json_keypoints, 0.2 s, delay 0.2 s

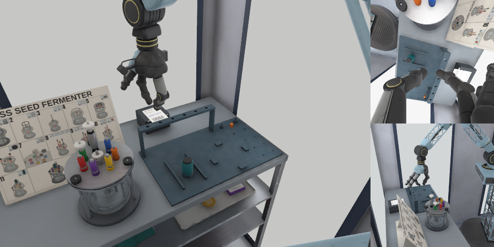R 716 281 279, 3 1 -100, 84 54 3, 19, tips 0 -23 175, 30 124 157, 0 19 177, -30 122 159. Camera 2 285 690, 81 -12 -58, -16 -99 -1
{"arm": {"points": [712.5, 279.8, 399.3, 699.3, 270.0, 278.8, 732.4, 291.0, 279.9], "thumb": [0.0, -23.3, 175.2], "index": [30.3, 124.4, 157.0], "middle": [0.0, 19.3, 177.1], "ring": [-30.3, 122.4, 159.2]}}

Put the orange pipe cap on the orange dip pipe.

{"arm": {"points": [756.5, 189.3, 366.7, 741.8, 177.1, 246.1, 780.8, 200.0, 247.5], "thumb": [0.0, -25.2, 176.0], "index": [30.3, 124.7, 157.1], "middle": [0.0, 23.4, 178.2], "ring": [-30.3, 124.4, 157.2]}}
